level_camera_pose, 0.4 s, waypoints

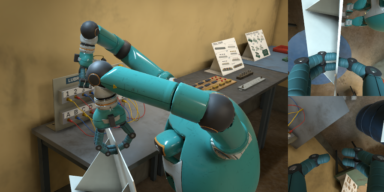R -233 477 1314, -14 99 -4, 32 0 -95, 24, tips 0 -21 130, 12 20 131, -12 20 131. L -53 494 831, 19 98 5, 94 -20 29, 0, tips 0 10 129, 12 -5 130, -12 -5 129. Base. Camera 861, 2 36 93, 100 -5 0
R442619578486599496532500405024t500500500i500500500m500500500 L487623458519598505594480529000t500500500i500500500m500500500 B500500500

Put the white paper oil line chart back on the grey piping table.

R442619578486599496532500405023 Lt500482485i500514490m500512492 B499496485
